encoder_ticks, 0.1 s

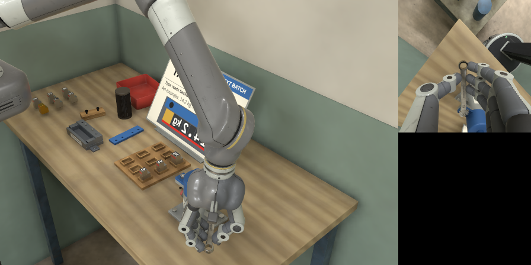R joints 40 67 -50 88 36 68 114, 234 -562 107, -5 8 -100, -52 85 9, 7, tips 0 -18 176, 30 13 177, 0 12 178, -30 14 177. Torso joints 929. Base. Camera -291 -983 818, 63 54 -56, 65 -76 0
2499,2808,1480,3046,2456,2824,3341,7,0,-18,176,30,13,177,0,12,178,-30,14,177,929,0,0,2048

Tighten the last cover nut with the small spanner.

2480,2802,1461,3097,2484,2825,3401,0,0,2,167,30,2,172,0,6,176,-30,3,173,929,0,0,2048
